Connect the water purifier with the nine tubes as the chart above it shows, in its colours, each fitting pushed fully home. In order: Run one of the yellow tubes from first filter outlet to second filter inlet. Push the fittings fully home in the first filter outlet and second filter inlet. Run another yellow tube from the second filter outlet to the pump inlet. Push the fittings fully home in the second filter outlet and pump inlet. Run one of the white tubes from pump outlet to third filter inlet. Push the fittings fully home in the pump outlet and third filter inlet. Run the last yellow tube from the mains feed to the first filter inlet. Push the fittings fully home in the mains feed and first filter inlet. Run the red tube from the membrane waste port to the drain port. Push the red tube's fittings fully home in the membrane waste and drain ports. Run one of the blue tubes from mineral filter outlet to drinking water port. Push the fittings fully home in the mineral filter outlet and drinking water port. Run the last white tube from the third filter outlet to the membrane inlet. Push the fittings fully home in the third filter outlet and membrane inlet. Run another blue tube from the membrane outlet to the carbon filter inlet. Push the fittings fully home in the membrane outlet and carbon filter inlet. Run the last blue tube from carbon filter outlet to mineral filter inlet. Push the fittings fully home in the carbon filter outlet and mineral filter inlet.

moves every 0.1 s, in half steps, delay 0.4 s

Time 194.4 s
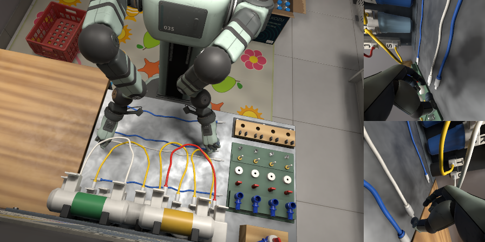C566 R449736326459591499482491402016t512518604i514556592m505537562r492534555e464629354 L554733324557582490512503599011t514477590i514444592m505464563r492466556e532633347

R495508531506502513500t501510498 L500510500
R495508533506502513500t501510499 L498510500502502500500
R497508533506502513500t500504500 L498512500e529516481
R498510527506500509500t500503500 L500518502500500500500e529522479
R499514520503500508500t500502500 L503524504e523528482
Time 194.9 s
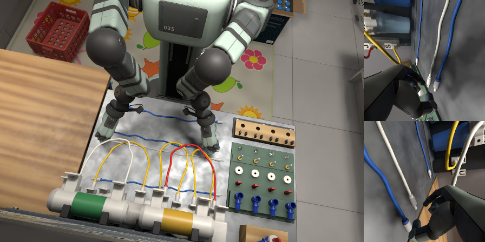C566 R448737331452588503482494402020t513513591i514556592m505537562r492534555e469632354 L554735322557582490512503599011t514477590i514444592m505464562r492466556e533634346

R498518512t501501499i501497498 L501524506e516528487
R499522508t501500500i500500499 L501522508500498500500e515526490
R501520506t500501500 L499518508
R501516506 L501512508500498500500
hold
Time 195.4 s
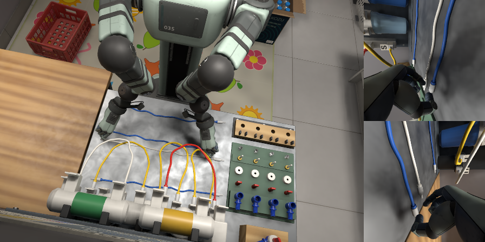C566 R447739337444582507482497402012t514522590i514556592m505537562r492534555e474637353 L553739321557582491513503599011t514477590i514444592m505464562r492466556e535638344

hold
hold
R503504508t500503500i500497500 L499504506t500497500i500503500
R503506508t500504500i500496500 Lt500495500i500505500
Ri501496500 L501504508
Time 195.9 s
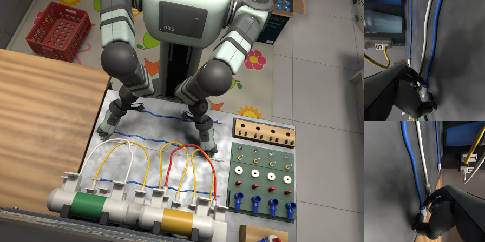C566 R446743337443582507482497402010t514523590i514556591m505537562r492534555e475641352 L553742321557582491512502599011t514477590i514444592m505464562r492466556e535642344

Rt501503500i500496500 Li501505500
Ri500496500 Li501505500
Ri500496501 L501504506t500499500
Rt501500499i500498499 Lt500500499i500502499
Rt501506496i501493496m500500498r500500498 Lt501493496i501507496m500500498r500500498
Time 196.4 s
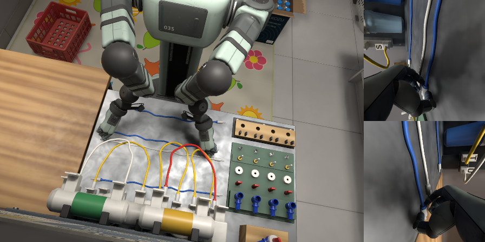C566 R446743337443582507482496402006t514527590i515552591m505537562r492534555e475642352 L553743322557582491512503599005t514473590i515447592m505464562r492466556e535643344

Rt502512493i503488492m500500497 Lt502488493i502512492m500500497
R501502508t502513493i503488492r500500498 L501502508t502487493i503513492r500500497
R501490508t502514493i503486492m500500497r500500498 L501490508t502486493i501514493m500500497
R501476506t502513494i503488494r500500498 L501478508m500500497r500500498
R501466506t501508497i501492497m500500497r500500498 L501468506t503490496i501510495r500500498
